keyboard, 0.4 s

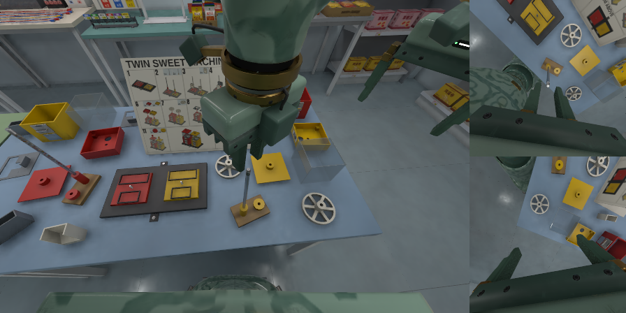R 289 193 243, -1 100 -1, -67 0 75, 110. L 20 218 158, -2 100 0, 77 1 63, 27. Base. Head 0 54. Camera 496, 0 81 59, 100 0 0

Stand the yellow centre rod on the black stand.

L> d5 f41 s2 l1
